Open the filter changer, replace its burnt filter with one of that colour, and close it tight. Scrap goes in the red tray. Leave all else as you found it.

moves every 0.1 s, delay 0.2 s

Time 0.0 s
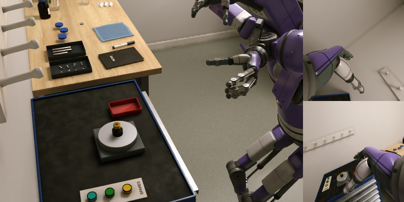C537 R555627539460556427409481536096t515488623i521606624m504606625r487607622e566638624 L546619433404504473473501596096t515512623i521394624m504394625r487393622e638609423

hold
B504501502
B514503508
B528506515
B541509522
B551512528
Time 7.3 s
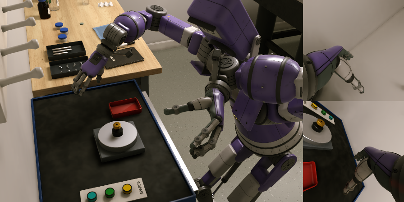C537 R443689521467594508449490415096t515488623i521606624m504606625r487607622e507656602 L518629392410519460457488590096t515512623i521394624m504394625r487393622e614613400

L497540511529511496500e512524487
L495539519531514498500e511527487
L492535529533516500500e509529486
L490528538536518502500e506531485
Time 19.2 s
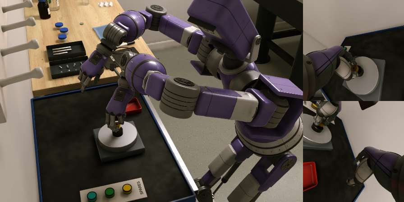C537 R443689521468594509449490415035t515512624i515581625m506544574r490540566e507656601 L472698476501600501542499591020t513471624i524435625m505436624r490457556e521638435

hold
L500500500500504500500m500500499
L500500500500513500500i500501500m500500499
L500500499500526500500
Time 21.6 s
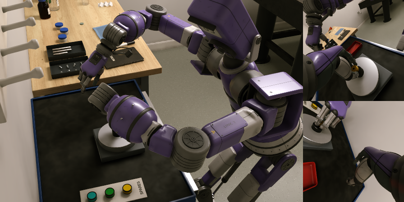C537 R443689521468594509449490415035t515512624i515581625m506544574r490540566e507655601 L472698476501600500504500400019t515471624i524438625m506437624r490459564e528663409

L500500500501451500500r500500497
L499500500501453500500i498508497m500507497r500500497
L499500500501453500500e498488505
L499500500500451500500t503483495r500499497
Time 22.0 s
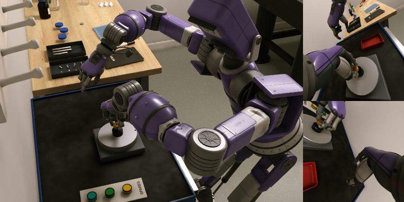C537 R443689521468594508449490415035t515512624i515581625m506544574r490540566e507655602 L472698476500600500569500427018t515470624i525438625m506437625r490459560e536655401

L499500500500447499500
L499500501500444500500
L500500501500443500500r499499499e476482540
L500500500500444500500e477481546
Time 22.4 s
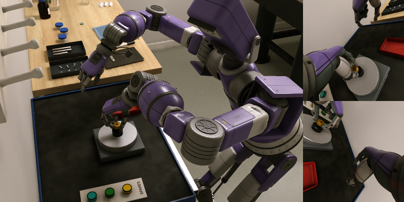C537 R443689521468594509449490415035t515512624i515581625m506544574r490540566e507656601 L472698476501600500600499502018t515470624i524438625m507437624r490458557e529648410

L500500500500444500500e479485548
L500500500500448500500t502490498i499505499m499504499e484484547
L500500500500459499500t500498500i500501500m500501500e491482540
L500499500500473500500t500501500i500499500m500499500r501500500
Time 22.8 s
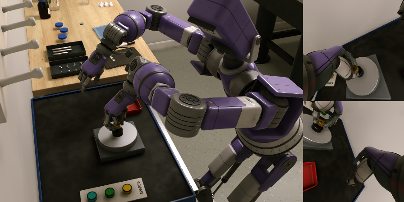C537 R443689521468594509449490415035t515512624i515581625m506544574r490540566e507656601 L472698476500600501574500567018t515470624i524438625m507437624r489458556e523642424

L500500500500487500500t500501500i500498500m501498500
Lt500502500i500498500m500498500
Lt500502500i500497500m500498500
Lt501503500m500498500
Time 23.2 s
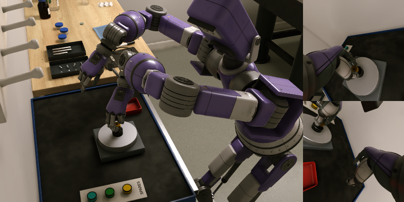C537 R443689521468594509449490415035t515512624i515581625m506544574r490540566e507656601 L472698476500600500539500592022t514473625i524436625m507435625r490457556e520638435

Li500498500r500501501
L500500500500504500500t500501500i500498500m500499500r500501505
L500500500500514500500i499499500m500499500r500502506e505494491
L500500500500527500500i499499500r500502506
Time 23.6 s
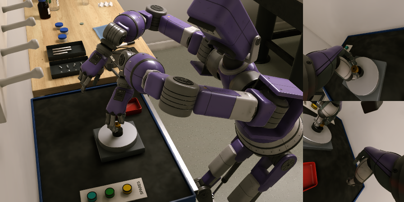C537 R443689521468594509449490415035t515512624i515581625m506544574r490540566e507656601 L472698476500600500541500591028t515476625i524433625m507433625r490458557e520638435

L500500500500542500500r500501505
L500500500500551500500r500500504e519501457
L500500499501555500500
L500500500501556500500e524511454
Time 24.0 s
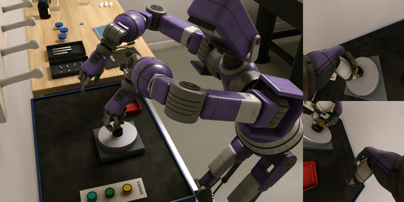C537 R443689521468594508449490415035t515512624i515581625m506544574r490540566e507656601 L472698476500600500577500563029t515476625i524432625m507432625r490460564e524637427

L500500500501556500500
L500500500500554501500
L500500499501550501500e515517476
L499499499501546500500
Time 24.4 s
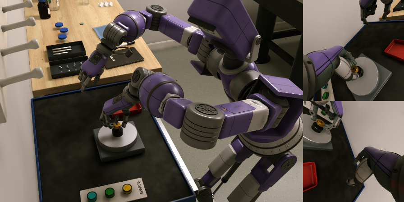C537 R443689521468594508449490415035t515512624i515581625m506544574r490540566e507655602 L472698476501600500599499486029t515476625i524432625m507432625r490460566e533641409

L499499500501546500500
L499501500501545500500e493534498
L499500500500547500500t500494500i500504500m500504501e485541507
L500501500500550500500t500493500i500505500
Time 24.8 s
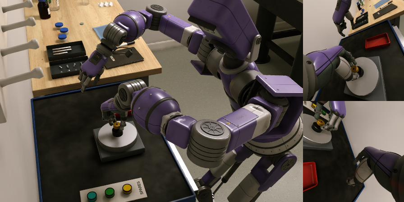C537 R443689521468594509449490415035t515512624i515581625m506544574r490540566e507655602 L472698476500600500567500426029t515476625i524432625m507432625r490460566e536649401

L500500500500550500500i500505500m500505500
L500500500500541501500t500497499i500501500m500501499
L500500501500525501500t501492497i500502499m499503498
L500500500500501500500t501485495i499505498m499505497r500500497e501497500
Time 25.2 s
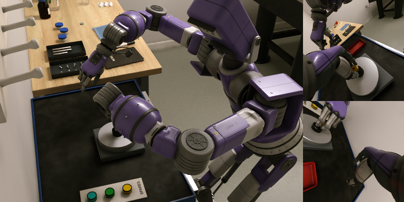C537 R443689521468594509449490415035t515512624i515581625m506544574r490540566e507656601 L472698476500600501504501400021t515472625i524436626m507436626r490460566e529662407

R500500500 L500500500499480500500t501480494i499508498m499507498
L500500500499462500500i499507498r500500497
L500500501499451500500t501482495r500500497
L500500501500450500500t502483495r500500497e520475481
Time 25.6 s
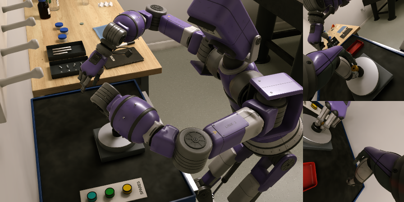C537 R443689521468594509449490415035t515512624i515581625m506544574r490540566e507655601 L472698476500600500520500402018t515470624i524437625m506437625r490460563e530662406

L500500501501452500500r500500497
L500500501501452500500r500500497
Re500499500 L500500501500453500500e497490505
L499500501500451500500r500499498
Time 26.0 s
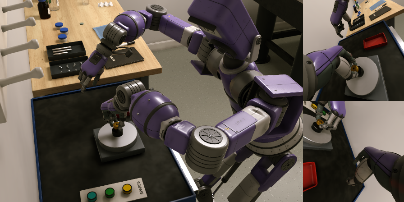C537 R443689521468594509449490415035t515512624i515581625m506544574r490540566e507655601 L472698476500600500574500433018t514470624i524437625m505437625r490460560e536654401

L499500501501447499500
L499500500500444499500
L499500501499442499500t504483495r500499499e474482543
L499499500499443500500e476483546
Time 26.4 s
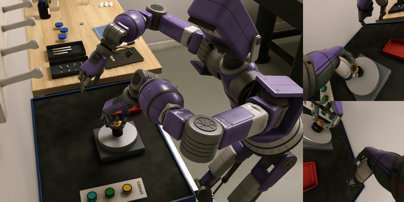C537 R443689521468594509449490415035t515512624i515581625m506544574r490540566e507655601 L472698476500600501600500501018t513470624i524437625m505437625r490459557e532649406

L499499500499443500500e478488548
L500500500499447499500t502489497i499504499m500504498e484481549
L500499500499459499500t500498500i500501500m500501500e491480541
L500499500499472499500t500501500i500499500m500499500e495489527
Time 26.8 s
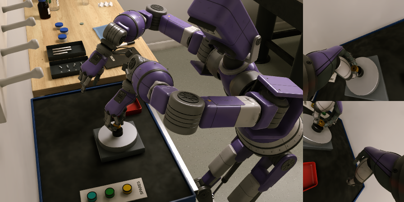C537 R443689521468594509449490415035t515512624i515581625m506544574r490540566e507655601 L472698476499600501567500574018t514470624i524437625m505437625r490458556e523643424

L500500500500486499500t500501500i500498500m500499500
Lt501501500i500498500m500498500
Lt501502500i500497500m500497500
Lt501503500i500498500m500497500
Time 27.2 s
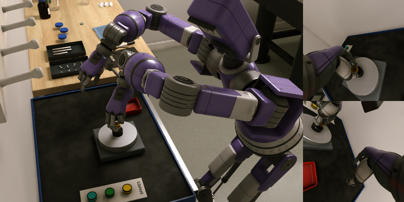C537 R443689521468594509449490415035t515512624i515581625m506544574r490540566e507655601 L472698476500600501539500592023t513473625i524435625m505434625r490458556e520638436

hold
L500500500500504500500i500499500r500501504
L500500500500513500500t501500500i500499500r500501505
L500499499500526500500i500499500m501500500r500501505e509494481
L500500500500541500500t501500500r500501505
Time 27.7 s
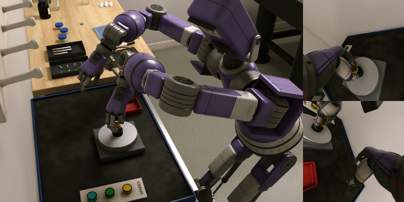C537 R443689521468594509449490415035t515512624i515581625m506544574r490540566e507655601 L472698476500600501541499591028t513475625i524433625m505432625r490458557e521638435

L501500500500552500500i500499500r500501504
L501500500500555500500r500500503e523505452
L500500499501557500500r500500502
L500500500501556500500e524515458
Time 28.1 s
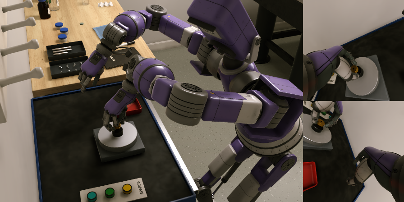C537 R443689521468594508449490415035t515512624i515581625m506544574r490540566e507655601 L472698476500600500583500556028t514475625i524432625m506432625r490460564e526637423

L500500499501555500500
L500500499501551501500
L499500499501547501500
L499500500501545500500
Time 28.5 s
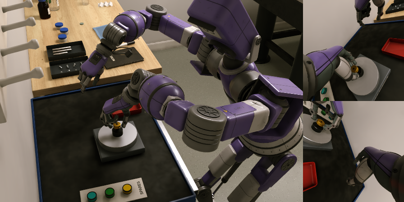C537 R443689521468594508449490415035t515512624i515581625m506544574r490540566e507655601 L472698476500600500594499467029t514475625i524431625m506432625r490460566e536645403

L499500500500545500500
L499501500500547500500t501495500i500504500m500504500e484536509
L499501500500549500500t501494500m500505500
L500501500500549500500i500504500m500505500
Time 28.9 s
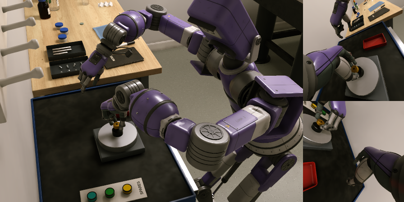C537 R443689521468594509449490415035t515512624i515581625m506544574r490540566e507655601 L472697476500600500560500420029t514475625i524431625m506432625r490460566e535653401

L500499501500540501500t500501500i500504500m500504500
L500500501500524500500t500497499i499500500m500501499
L500500500499502500500t499490497i499502499m500503498r500500499
L500500499499480500500t500484496i499504499m500504498r500500497e512494485
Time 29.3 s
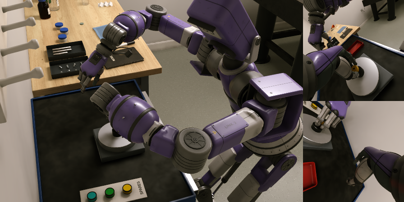C537 R443689521468594509449490415035t515512624i515581625m506544574r490540566e507655601 L472697476500600501494501400022t516473625i524436625m506437626r490460566e526663412

L501500500499461500500t500488497i500503499m500503499
L501500500500451500500t502487497i499505499m500504499r500500497
L500500501500450500500t502487496m500505498r500500497e520479480
L500500501500451500500t503484495i499506498m499507497
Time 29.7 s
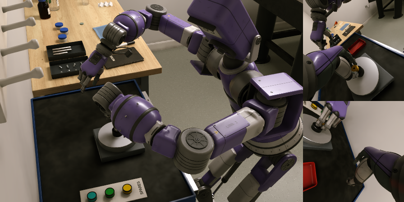C537 R443689521468594509449490415035t515512624i515581625m506544574r490540566e507655601 L472698476500600500529500404020t514471624i524436625m506437625r490460563e532660403

L500500501500453500500t503483495i499507498r500500497
Re500498500 L500500501500453500500t504482495r500500497e498487505
L500500501500451500500
L500500501500447500500t504483495i499507498r500499498
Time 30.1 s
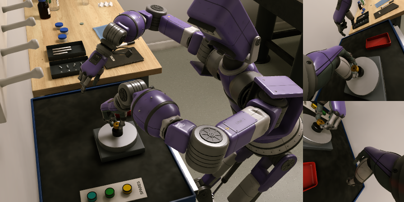C537 R443689521468594509449490415035t515512624i515581625m506544574r490540566e507656601 L472698476501600500580499439019t514470624i523436625m506437624r490460560e536652401

L499499501500444500500
L499499501499442500500e474483543
L499499501499443500500r499499499e475481549
L499500501499443500500e477487550
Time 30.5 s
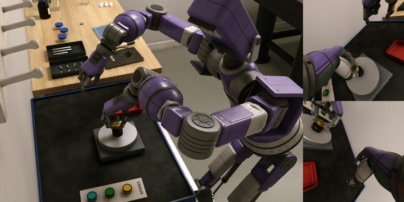C537 R443689521468594509449490415035t515512624i515581625m506544574r490540566e507655601 L472698476501600501599499511018t514470624i524436625m506437625r490459557e530647409

L499500501499447500500t502490498i499505499m500504499r500499499e483484549
L499499501499460499500t500498500i500501500m500501500r501501500e491481541
L499499500499473499500t500501500i500499500m500499500r501501501
L500500500499487500500t501501500i500498500m500499500
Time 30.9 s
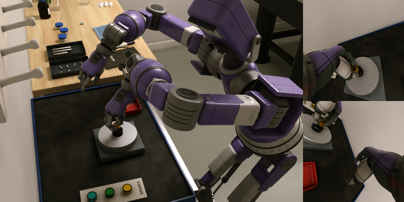C537 R443689521468594509449490415035t515512624i515581625m506544574r490540566e507655601 L472698476500600502560499580019t514470624i524436625m505437625r490458556e522640429

L500500500499496500500t501501500i500497500m500498500
Lt501502500i500497500m500498500
Li500499500
hold
